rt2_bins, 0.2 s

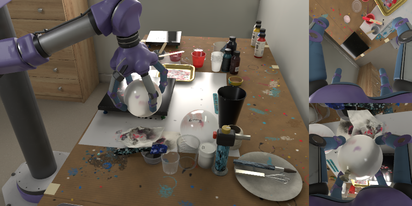R 586 -509 150, 15 5 -99, -38 93 -1, 110, tips 0 -64 179, 64 0 179, 0 66 179, -65 0 179. L 790 144 390, 13 4 -99, -22 -97 -7, 195, tips 0 110 179, 110 0 179, 0 -110 179, -110 0 179. Camera 541 -1212 585, 10 83 -55, 99 -13 -2

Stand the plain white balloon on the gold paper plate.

0 128 129 128 128 128 128 130 128 128 128 129 128 128 128 128 128 128 128 128 128 128 128 128 128 128 0 128 128 128 128 128 128 128 128 128 128 128 128
